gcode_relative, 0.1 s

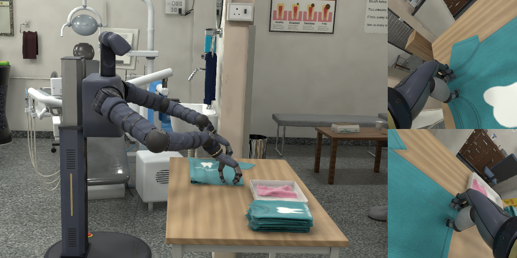R 607 -215 16, 3 0 -100, 100 -3 3, 32, tips 15 25 124, 21 71 125, 4 73 125, -13 70 122, -28 73 110. L 616 150 16, 3 0 -100, -100 4 -3, 32, tips 15 -25 124, 21 -71 125, 4 -73 125, -13 -71 122, -27 -73 109. Base. Camera 303 -2349 705, 6 98 -21, 100 -6 3

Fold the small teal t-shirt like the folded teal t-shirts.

T1 G91 G1 X-1.8 Y0.6 Z0.8 A0.0 B0.0 C0.0 S0.0
T1 M100 (thumb) 0.5 4.4 -3.5
T1 M100 (index) 0.0 -2.6 -1.4
T1 M100 (middle) 0.0 -1.1 -1.2
T2 G91 G1 X-1.4 Y0.1 Z-0.3 A0.0 B0.0 C0.0 S0.0
T2 M100 (thumb) 0.6 -4.3 -3.5
T2 M100 (index) -0.2 2.5 -1.4
T2 M100 (middle) 0.0 0.9 -1.3
